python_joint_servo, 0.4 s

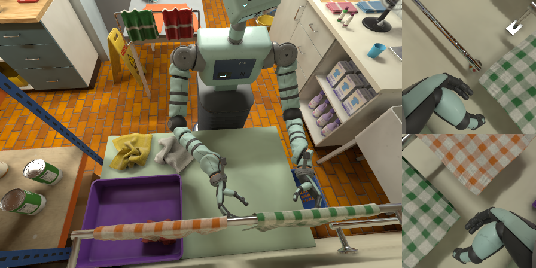R joints 50 18 -22 79 -10 -27 147, 715 -67 1070, 61 79 10, 79 -61 0, 40, tips 13 13 104, 18 66 105, 4 66 106. L joints 45 20 -10 81 17 -23 115, 714 143 1069, 60 -79 10, -80 -61 0, 40, tips 12 -13 104, 18 -66 105, 3 -66 105. Torso joints 242. Base. Camera 790 -212 1716, -50 5 -86, 8 100 1
right.servo_j([0.878, 0.314, -0.377, 1.374, -0.172, -0.472, 2.564])
right.gripper.move(0.040)
right.move_thumb(0.013, 0.013, 0.104)
right.move_index(0.018, 0.066, 0.105)
right.move_middle(0.004, 0.066, 0.106)
left.servo_j([0.784, 0.357, -0.180, 1.421, 0.300, -0.393, 2.001])
left.gripper.move(0.040)
left.move_thumb(0.012, -0.013, 0.104)
left.move_index(0.018, -0.066, 0.105)
left.move_middle(0.003, -0.066, 0.105)
torso.move(0.242)
base.move(0.000, 0.000, 0.000)

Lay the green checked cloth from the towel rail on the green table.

right.servo_j([0.984, 0.238, -0.336, 1.164, -0.253, -0.372, 2.551])
left.servo_j([0.883, 0.321, -0.180, 1.263, 0.276, -0.335, 1.973])
left.gripper.move(0.041)
left.move_thumb(0.013, -0.013, 0.104)
